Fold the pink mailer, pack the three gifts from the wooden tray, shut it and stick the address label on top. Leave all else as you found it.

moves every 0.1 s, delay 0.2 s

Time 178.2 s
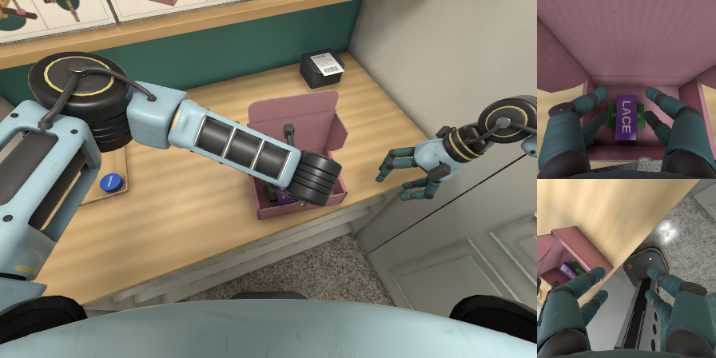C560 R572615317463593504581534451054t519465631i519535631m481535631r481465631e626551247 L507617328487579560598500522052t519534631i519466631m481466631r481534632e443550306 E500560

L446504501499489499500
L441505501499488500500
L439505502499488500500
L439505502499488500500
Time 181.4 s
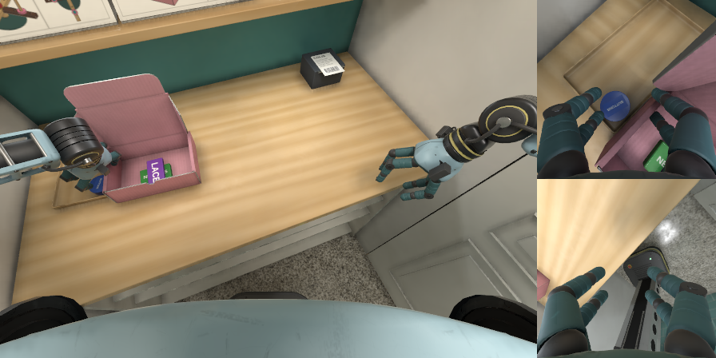C560 R572615317463593504581534451054t519465631i519535631m481535631r481465631e626551247 L387627333453584527549500587064t518540631i519460631m481460631r481541631e375548260 E500560

Lr500499500
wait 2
L495501497501495502500t500495500i500508500m500508500r500492500
L490503495502491504500t500485498i500522497m500522497r500478497
L486507493503487506500t500478496i500533492m500534492r500466492
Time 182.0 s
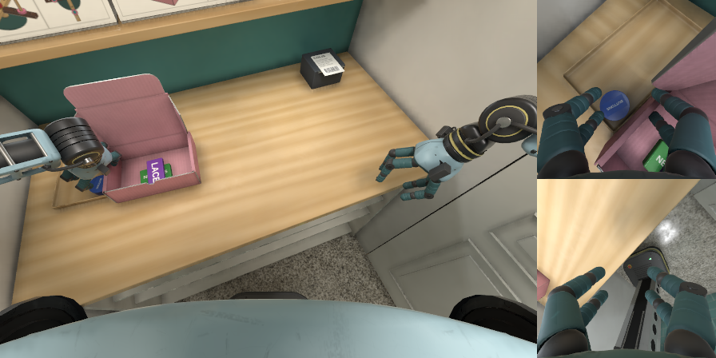C560 R572615317463593504581534451054t519465631i519535631m481535631r481465631e626551247 L386627333452583527548500588062t518539631i519461631m481461631r481540631e375548260 E500560

L485511493503486506500t500504500i500495500m500494500r500504500
L489514495502490505500r500516502
L493512497t500516502m500477503r500522503
L501498501500502499500t500511501m500490501r500515501
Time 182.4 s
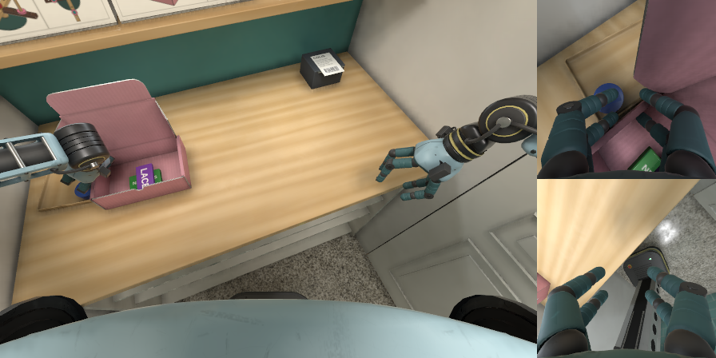C560 R572615317463593504581534451054t519465631i519535631m481535631r481465631e626551248 L381630331443579522534499594043t519531630i519472630m481471630r481531630e376549263 E500560

Lt499510501i500496500m500497500r500509500
Lt499507501m500501500
L501498499r500498500
Lr500494500
